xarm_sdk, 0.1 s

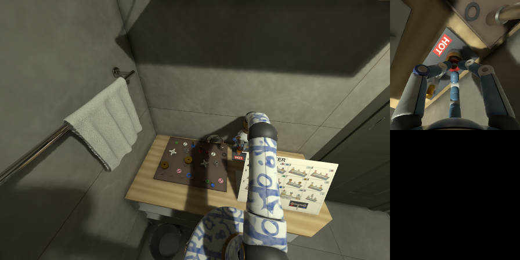R 657 -42 84, -3 2 -100, 99 17 -2, 15, tips 0 -16 145, 14 7 146, -13 7 146. Base. Camera 20 166 835, 70 13 -71, 18 -98 0
arm.set_servo_cartesian([656.7, -42.2, 84.3, -178.6, -1.4, 99.7])
arm.set_gripper_position(87)
arm.move_thumb(0.0, -15.9, 145.5)
arm.move_index(13.6, 7.1, 146.0)
arm.move_middle(-12.9, 7.1, 145.6)
base.move(0.0, 0.0, 0.0)

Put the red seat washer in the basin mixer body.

arm.set_servo_cartesian([657.8, -42.0, 78.0, -178.6, -1.5, 99.7])
arm.set_gripper_position(0)
arm.move_thumb(0.0, -5.8, 140.5)
arm.move_index(-1.4, -0.8, 137.0)
arm.move_middle(1.0, -0.8, 137.6)
base.move(0.1, 0.1, 0.0)
